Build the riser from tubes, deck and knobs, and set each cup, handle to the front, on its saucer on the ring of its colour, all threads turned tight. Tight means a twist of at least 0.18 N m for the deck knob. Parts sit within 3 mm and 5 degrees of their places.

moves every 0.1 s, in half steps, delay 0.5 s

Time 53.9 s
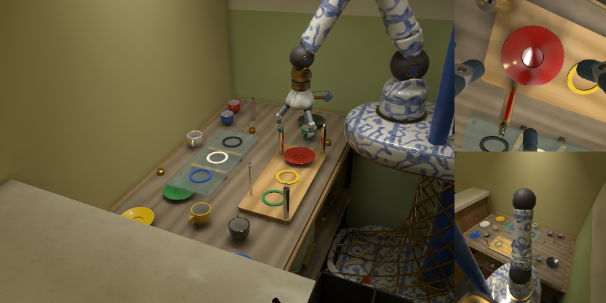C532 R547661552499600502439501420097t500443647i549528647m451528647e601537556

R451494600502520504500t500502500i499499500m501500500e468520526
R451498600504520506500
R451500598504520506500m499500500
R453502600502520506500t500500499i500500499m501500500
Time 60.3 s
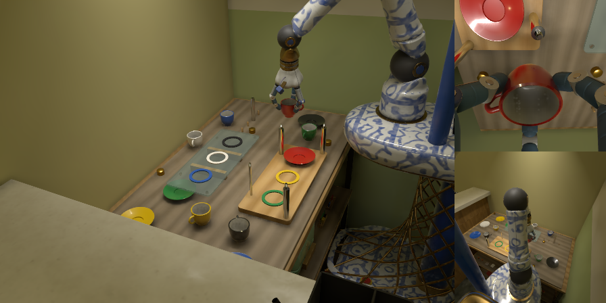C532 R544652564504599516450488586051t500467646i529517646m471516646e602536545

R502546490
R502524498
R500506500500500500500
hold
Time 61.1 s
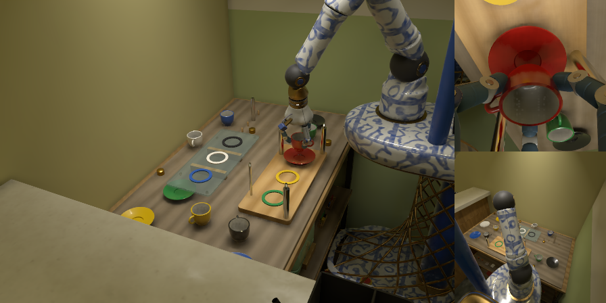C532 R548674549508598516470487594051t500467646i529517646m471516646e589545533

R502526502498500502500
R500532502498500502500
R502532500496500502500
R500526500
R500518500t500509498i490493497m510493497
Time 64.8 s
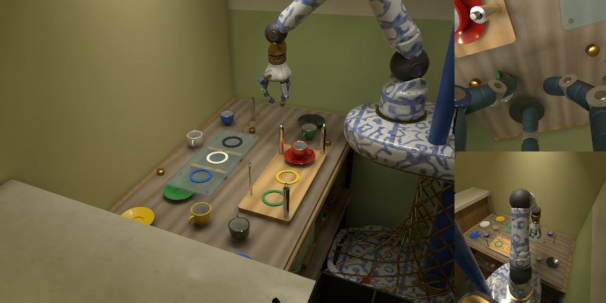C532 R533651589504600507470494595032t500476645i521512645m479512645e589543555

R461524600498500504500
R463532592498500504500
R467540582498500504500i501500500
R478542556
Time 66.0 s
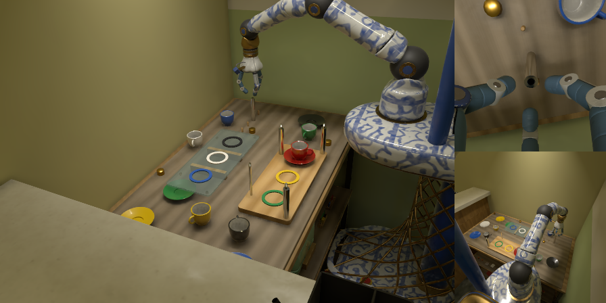C532 R515665638501600500470500595036t500474646i522513647m477513646e569571586

R500544500
R500550498t500502500i498499500m502499500
R500542498t500508500i493496500m507496500
R500528500t500511500i490494500m510494500
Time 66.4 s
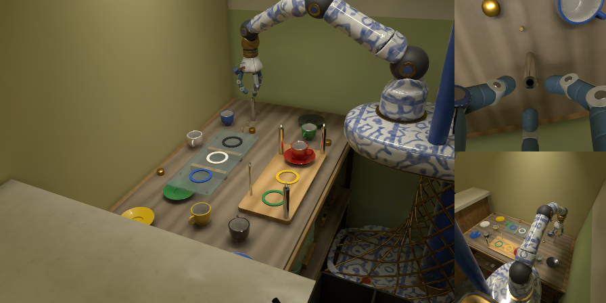C532 R515665638500600501470499595036t500474646i522513647m477513646e569572586

R500514500t500512500i489494500m510494500
Rt500502500i497498499m503498499
Rt500508496i489494494m511494494
Rt500514492i482490488m518490488
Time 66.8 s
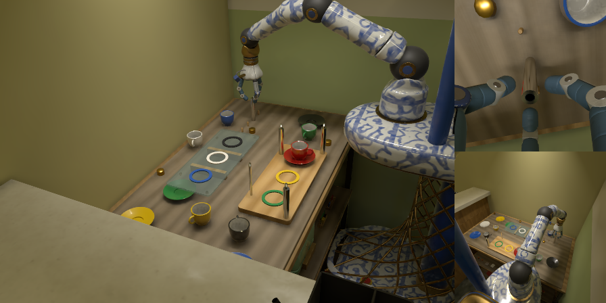C532 R515675638501600501470500596034t500475646i522512647m478513646e567576587

Rt500519490i477487484m523487485
Rt500517491
R502496500
R500478500
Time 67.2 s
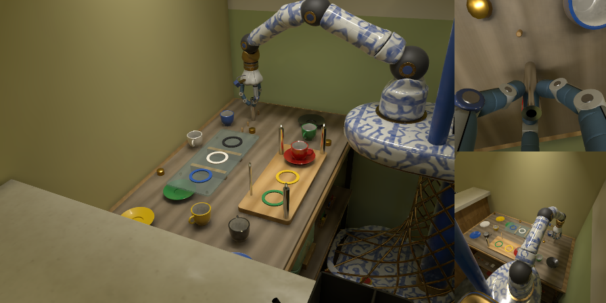C532 R515678638500600501470499595015t500484647i514508647m486508647e566577588

R500456500
R500436500
R500424496
R498430480i478490486
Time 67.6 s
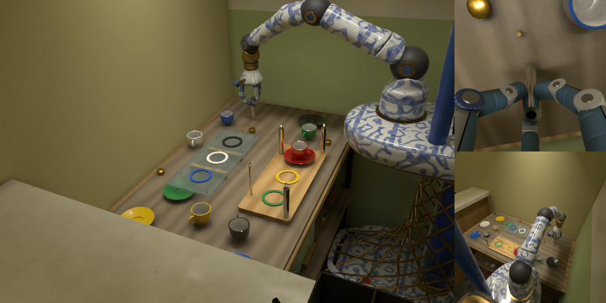C532 R515678638500600501470499595011t500487645i512506645m488507645e566577587

R498440460
R496448434
R493454414
R493460402
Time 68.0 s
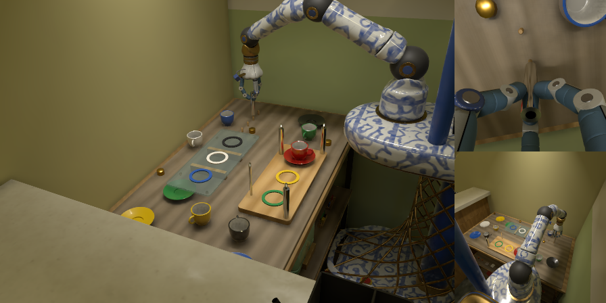C532 R515667638500600501470499595011t500487645i512505645m488508645e569571585

R493464398
R491468398i477491486m521486485
R491470396
R493474396
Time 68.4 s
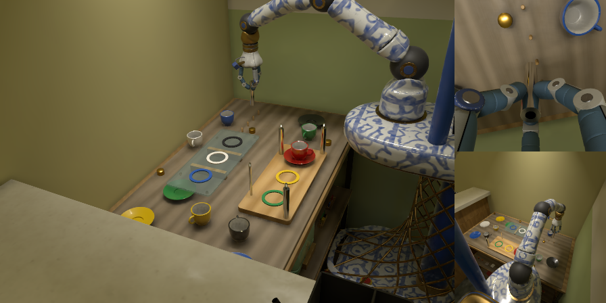C532 R514655627500600501470499596011t500487645i512506645m488508645e573561576

R493476396
R491476396
R491478394
R491480394
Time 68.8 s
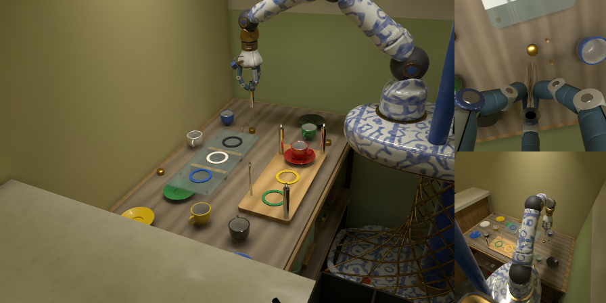C532 R512647605500600501470499596011t500487645i512506645m488507645e577553564

R493480394e510492452
R493480396
R491482394
R491484394
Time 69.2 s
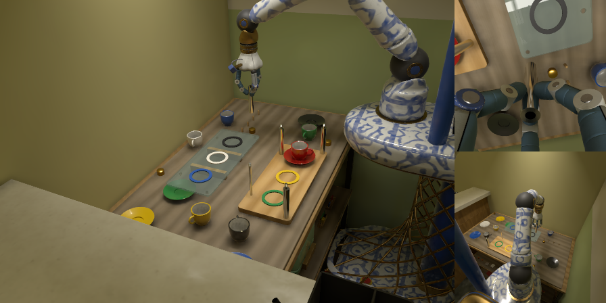C532 R510642582500600501470499596011t500487645i511506645m487507645e581548553

R491484394
R493486394
R493488394
R491490394
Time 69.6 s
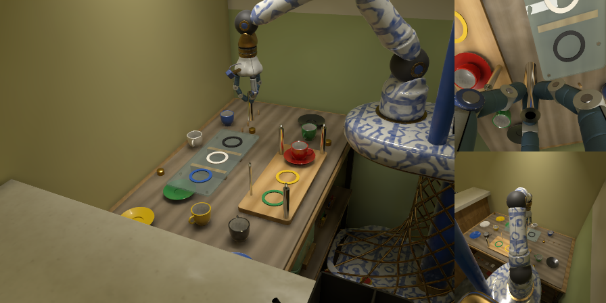C532 R508638559500600501471499596011t500487645i511506645m487507645e583547544

R491492394i478492486
R493496396
R493498402
R495504426
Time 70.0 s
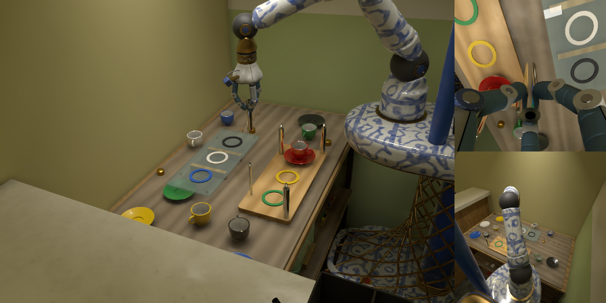C532 R506635535500600501471499596011t500487645i511506645m487507645e584548535

R496510452
R498508478
R500502494
hold
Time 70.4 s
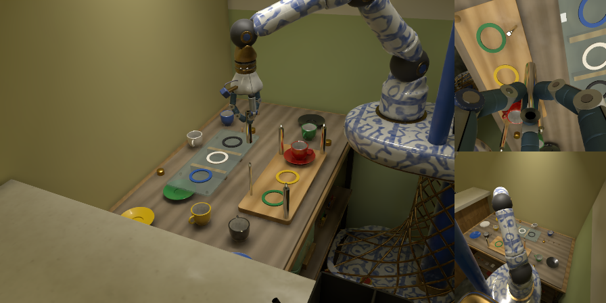C532 R504633512500600501471499596011t500487645i511506645m487507645e581553527

hold
hold
hold
R498514500500498498500
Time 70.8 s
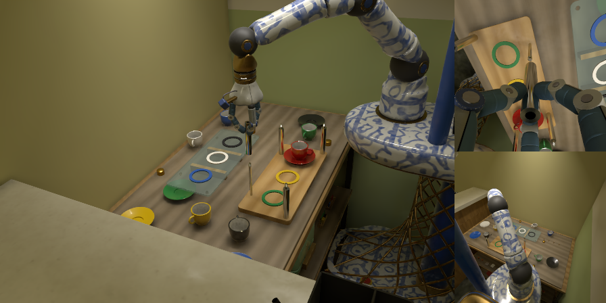C532 R503635503500600501471499596011t500487645i511506645m487507645e580555524

R498530498500498496500
R498532498
R500526498
R500518500
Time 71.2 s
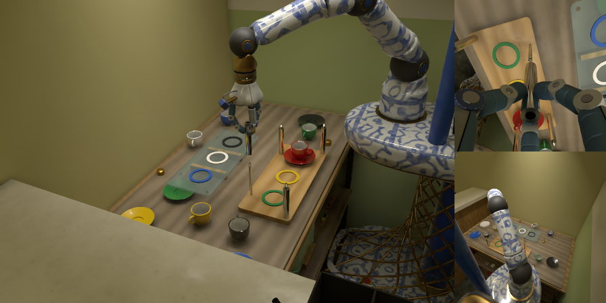C532 R503635503500600501471499596011t500487645i511506645m487507645e580555524

R500514500
R500514500
R500512500i478493486m522486484
hold
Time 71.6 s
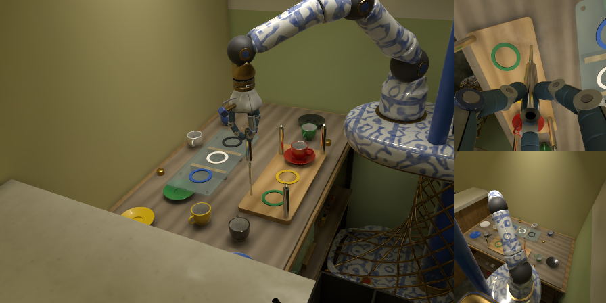C532 R503641503502600501470500595011t500487645i511506645m487507645e578558523

hold
hold
R502516500i480489487m524489484
R500534500t500512494i485487490m523494487
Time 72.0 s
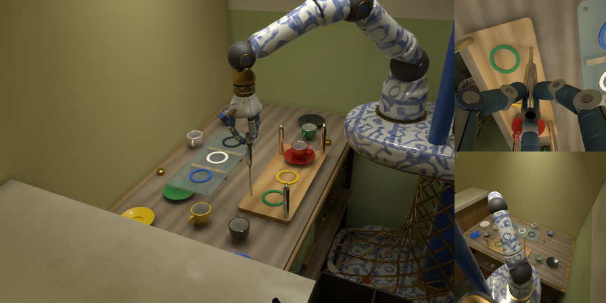C532 R503644503501600501470500595011t500487645i511507645m487507645e577558523

R500552500t499508496i491486493m521499491
R500564500t499508496i491485493m522500491
R502570500t499509495i489485491m523500489
R500570500t499512493i484485488m524497487
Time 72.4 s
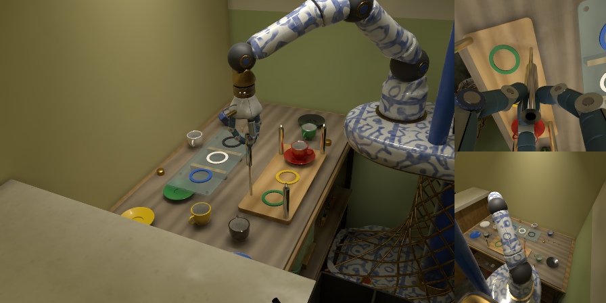C532 R503646503501600501470500595011t500489644i507512644m485501645e577559522

R498566500t499512493
R498560500500502500500t499512493i481485487m524495486
R498544500t499514492i479484485m526494484
R498528500t499511494i484488489m520495489
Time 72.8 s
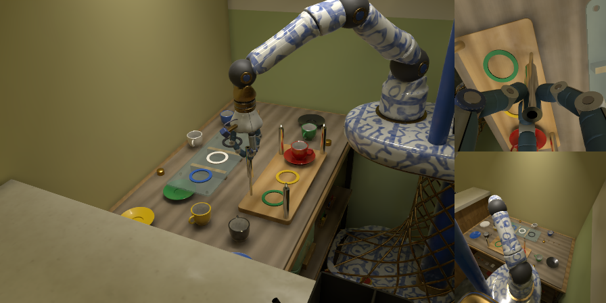C532 R503659503502600501470500595011t500488645i511509646m487504645e574563521

R498512500t500504498i494496497m507498497
Rt500499500i501500500m499500500
Rt500499500i501500500m499501500
Rt500498500i502501500m499501500
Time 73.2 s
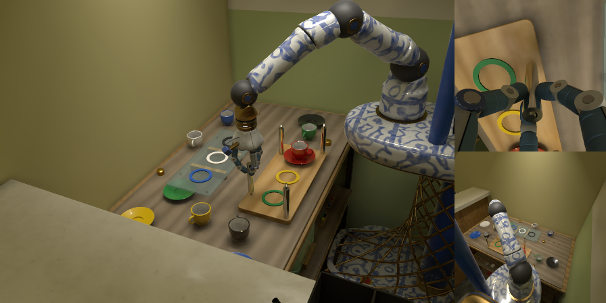C532 R503672503502600501470500595011t500488645i512509646m487505645e570568519

Rt500498500i502501500m499502500
Rt500493500i505502500m496504500
Rt500492501i506502500m494506500
Rt500493501i506501500
Rt500496501m498503501
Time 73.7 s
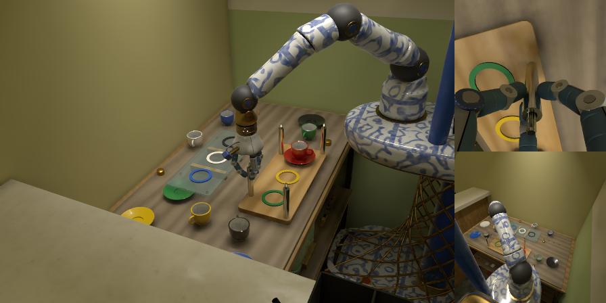C532 R503673503502600501470500595015t500486645i513510646m484506646e570569519

hold
Rt500498500
Rt500499500
hold
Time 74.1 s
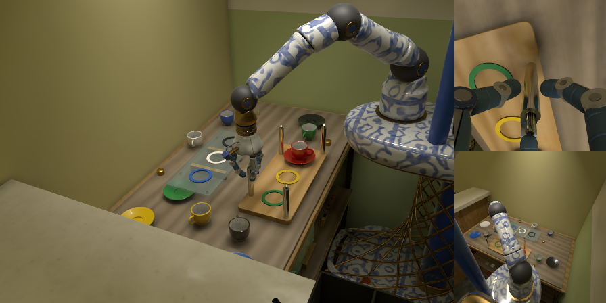C532 R503673503502600501470500595028t500479646i518512646m480510646e570569519

hold
R500478502
R500452502t500497500i503502500m497502499
R500432504t500491500i508504500m492505499
R500424510t500486500i512507500m488507500
R502430536t500483500i515509500m485509500
R504446564t500482500i516510500m484509500
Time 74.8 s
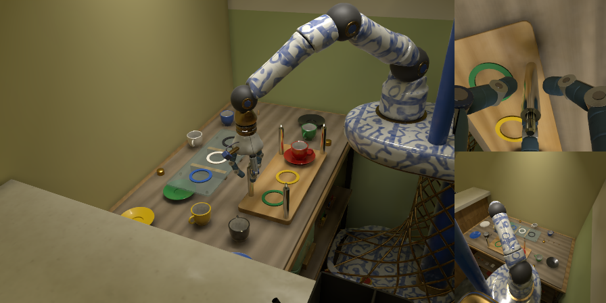C532 R503673503502600501470500595031t500476646i520512646m479512647e570568519

R503466588t500482500i517510500m483510500
R505482604t500482500i517510500m483510500
R505494612t500482500i517510500m483510500
R505504612t500483500i516509500m484509500
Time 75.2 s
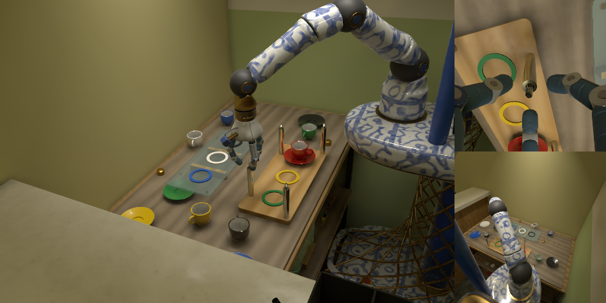C532 R503658505501600501470500595050t500466646i528516646m471516646e575561523

R505512612
R505518610
R503522606502500500500
R503528598
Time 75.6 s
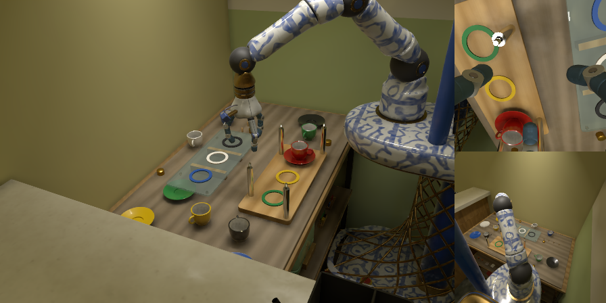C532 R504652525502600501470500596095t500444647i548528647m452528647e577555533

R503532572
R504530544
R502518518
hold
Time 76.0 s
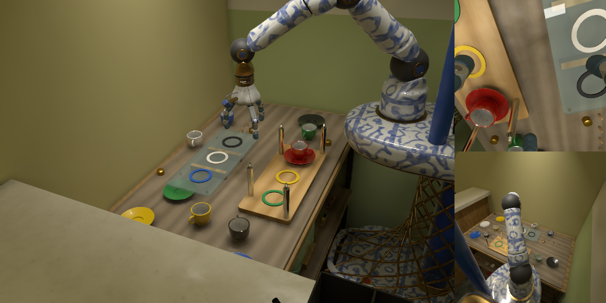C532 R505655549502600501470500596124t500430647i561535647m439535647e575554543

R500500500
hold
hold
B500502500
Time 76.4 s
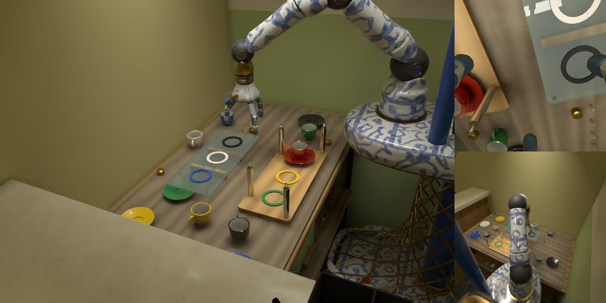C532 R506661563502600501470500595124t500430647i561535647m439535647e572556548

B500506500
B500511500
B500516500
B500520500
B500524500
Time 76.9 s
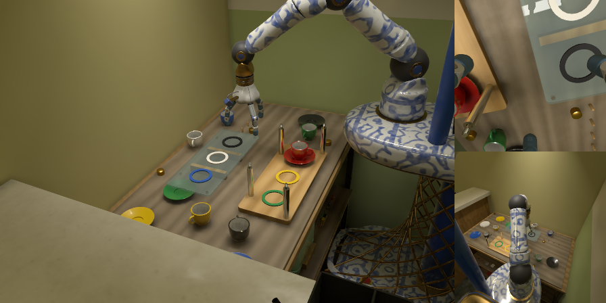C532 R506661563502600501470499595124t500430647i561535647m439535647e572556547

B500528500
B500532500
B500536500
B501539500
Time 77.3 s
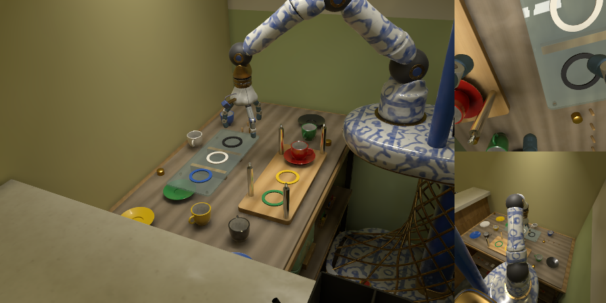C532 R503661557502600501470499595124t500430647i561535647m439535647e569556542

B501542500
B500544500
B500547500
B500549500
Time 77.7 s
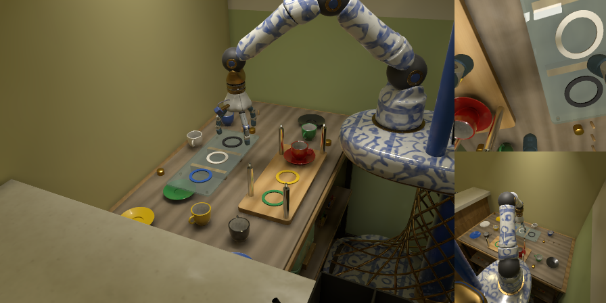C532 R496661545502600501470499595124t500430647i561535647m439535647e563556529

B500550500
B500552500
B500553500
B500553500
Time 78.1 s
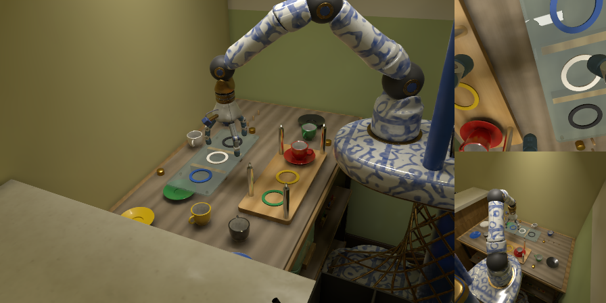C532 R487661528502600501470499595124t500430647i561535647m439535647e554556512

B500553500
B501552500
B501552500
B500551500
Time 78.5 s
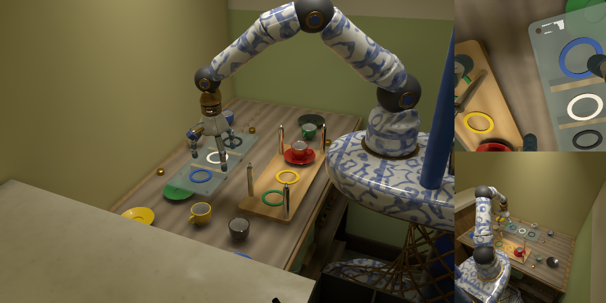C532 R476661508502600501470499595124t500430647i561535647m439535647e543556492

B500550500
B500547500
B500545500
B500543500
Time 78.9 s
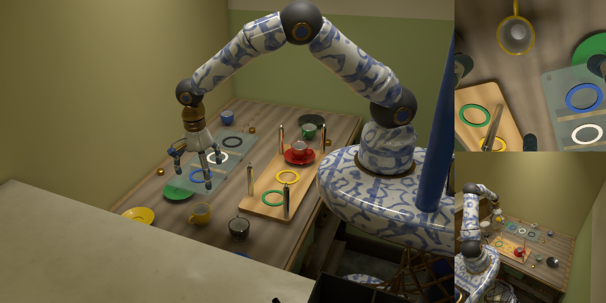C532 R465661488502600501470499595124t500430647i561535647m439535647e532556472

B500540500
B500536500
B500533500
B500529500
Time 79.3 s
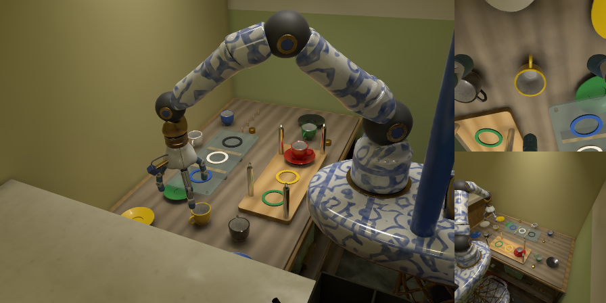C532 R456661469502600501470499595124t500430647i561535647m439535647e522556454

B500525500
B500521500
B500517500
B501512500
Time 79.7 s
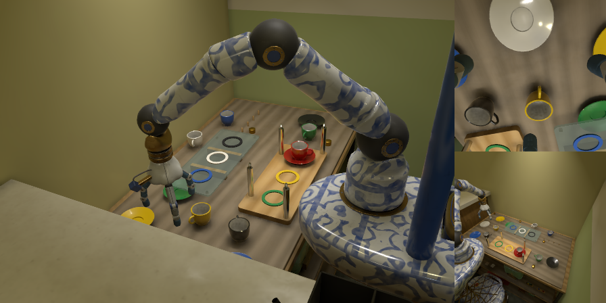C532 R448661455502600501470499595124t500430647i561535647m439535647e515556439

B501508500
hold
hold
hold
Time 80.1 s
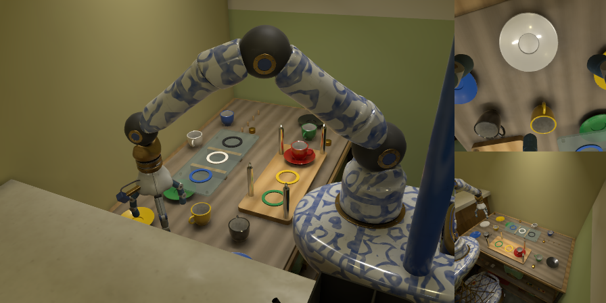C532 R444661446502600502470499595124t500430647i561535647m439535647e510556431

hold
hold
hold
hold
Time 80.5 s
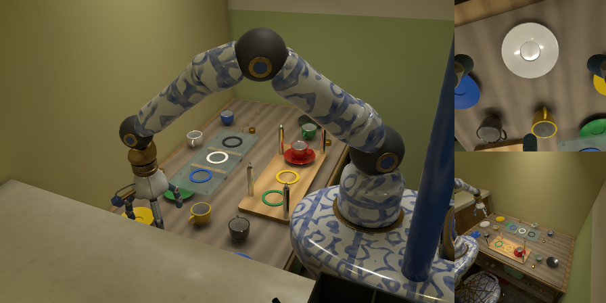C532 R443661444502600501470499595124t500430647i561535647m439535647e509556429

R502500518500502500500
R504502540502504500500
R506504564506512498500
R507506582510522496500
R509508592512528496500
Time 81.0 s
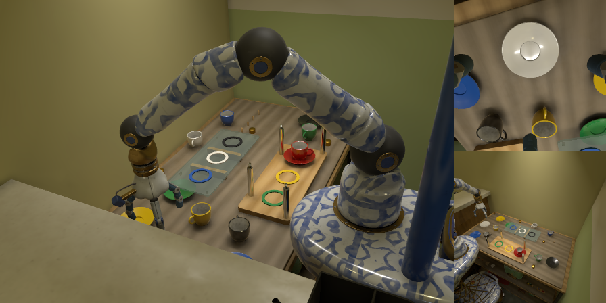C532 R443661445502600501470499595124t500430647i561535647m439535647e509556429

R511508596512530496500
R509510598514530496500
R509510600516530498500
R509512598516528500500
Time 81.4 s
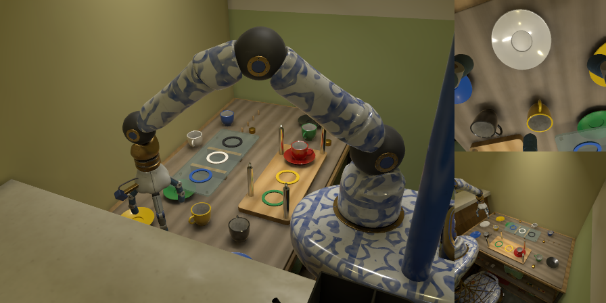C532 R444662455503600504477497597124t500430647i561535647m439535647e508558433

R509512598516528500500
R509512598516530500500
R509514598518530500500
R509516598518528500500
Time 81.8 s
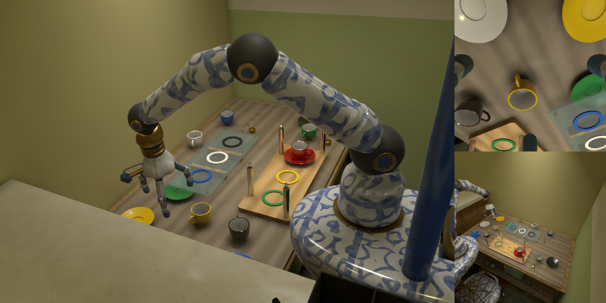C532 R446664476508599512499488599124t500430647i561535647m439535647e504562438

R509518596518528502500
R509520590516526504500
R507522580514520504500
R506524560510512502500
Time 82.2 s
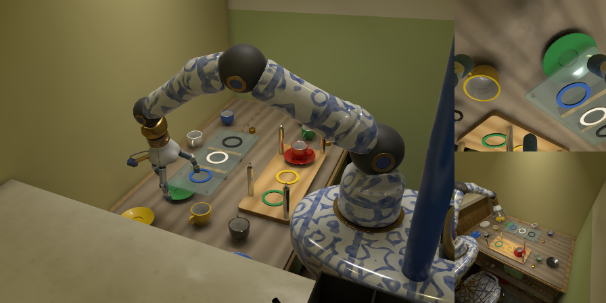C532 R448667498512597521521476595124t500430647i561535647m439535647e499570444

R504522538506506500500
R502514518
hold
R500500498500500502500
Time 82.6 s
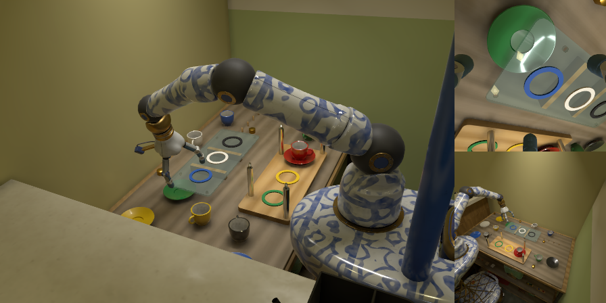C532 R450671519516594530540466585124t500430647i561535647m439535647e495580451

hold
hold
R500516500
R500532500
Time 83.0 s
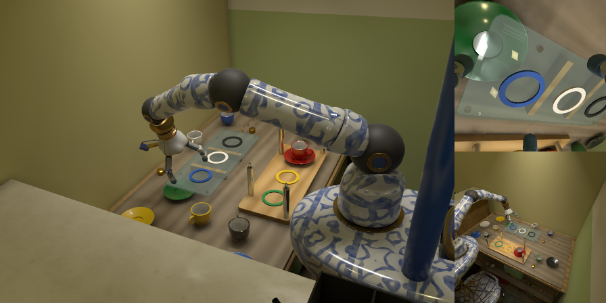C532 R451675526518593532543463582124t500430647i561535647m439535647e494584454

R500540502
R502538506
R508524514
R512510518
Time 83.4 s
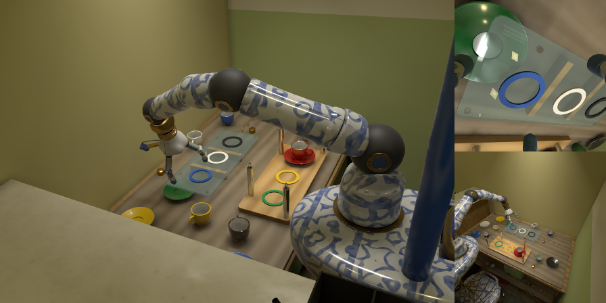C532 R451675526517593532544463582124t500430647i561535647m439535647e494584454

R508510512
R504516506
R500520502
R500518498
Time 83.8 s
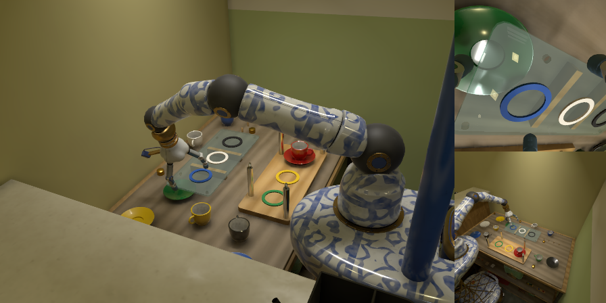C532 R451683527517593532544463582124t500430647i561535647m439535647e493589456

R500510498
hold
hold
R500502498
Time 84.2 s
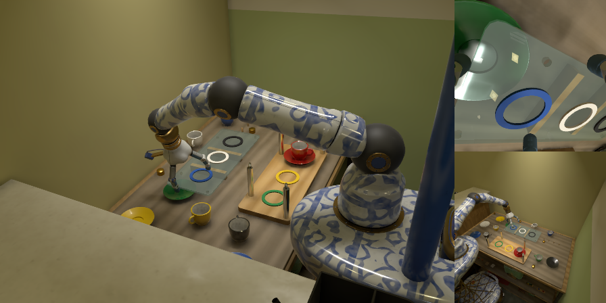C532 R453686529517593532544464582125t500428646i561535647m439535647e493591457

R496502486
R492502472
R492502462
R490502460t500496499
R490502458t500495499
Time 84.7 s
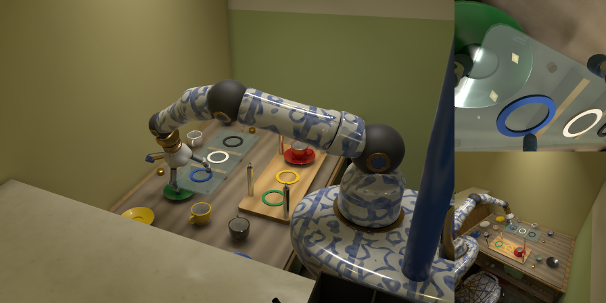C532 R453688529517593532544464582125t500430647i561535647m439535647e492591457

R490502458500500498500t500494499
R490502456t500493499
R490502456t500492499
R492502460
